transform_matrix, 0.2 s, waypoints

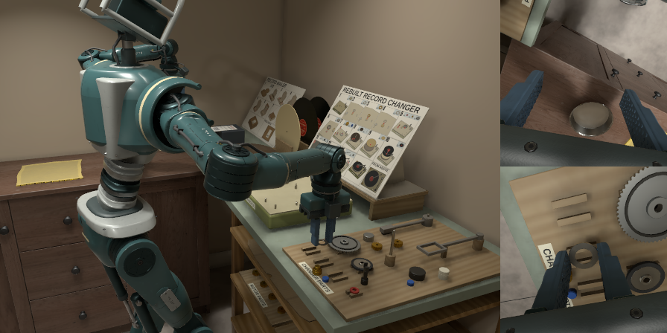R 285 -493 68, 0 0 -100, 97 -25 0, 29. L 308 329 252, 0 0 -100, -100 1 0, 80. Base. Camera -397 -1093 583, 57 75 -35, 80 -60 1
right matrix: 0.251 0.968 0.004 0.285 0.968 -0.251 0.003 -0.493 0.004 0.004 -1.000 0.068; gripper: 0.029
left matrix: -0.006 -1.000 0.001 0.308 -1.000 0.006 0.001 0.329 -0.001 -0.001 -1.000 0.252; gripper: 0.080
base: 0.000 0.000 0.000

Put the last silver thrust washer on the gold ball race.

right matrix: 0.250 0.968 0.000 0.307 0.968 -0.250 0.005 -0.453 0.005 -0.001 -1.000 0.098; gripper: 0.000
left matrix: -0.006 -1.000 0.001 0.308 -1.000 0.006 0.001 0.330 -0.001 -0.001 -1.000 0.252
